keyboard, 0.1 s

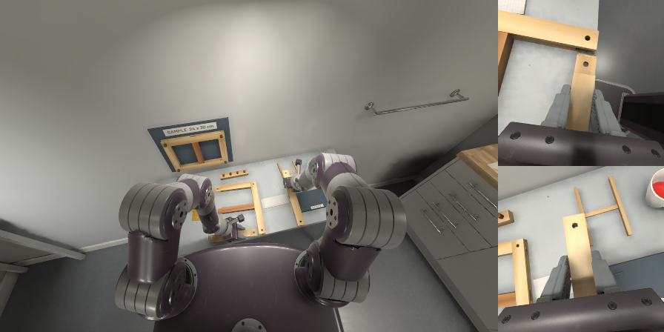R 204 809 497, -8 85 52, 99 1 13, 34. L -33 910 269, 54 84 8, 14 0 -99, 33. Base. Camera 934, 0 80 60, 100 0 0

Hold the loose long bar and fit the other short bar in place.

R> x34 L> x10
